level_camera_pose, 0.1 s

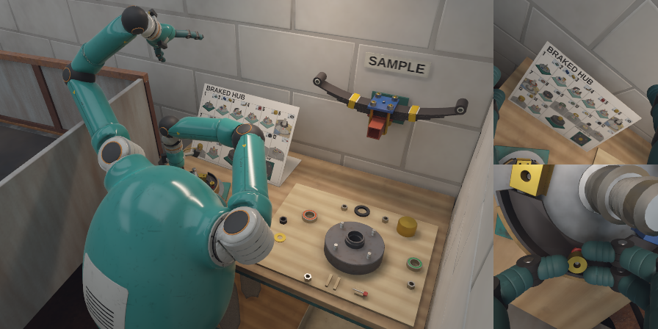R -271 930 1124, 0 100 0, 26 0 -96, 10, tips 0 -14 130, 12 13 131, -12 14 131. L -236 502 1296, 34 61 71, 90 -43 -7, 126, tips 0 75 145, 12 -74 147, -12 -74 147. Base. Camera 1010, -2 61 79, 100 4 0
R432732531500600500526500404010t500500500i500500500m500500500 L441626574534561571590457493126t500500500i500500500m500500500 B500500500

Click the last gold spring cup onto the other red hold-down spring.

R432732531500600500526500404007t500498500i500495500m500495500 L441625574
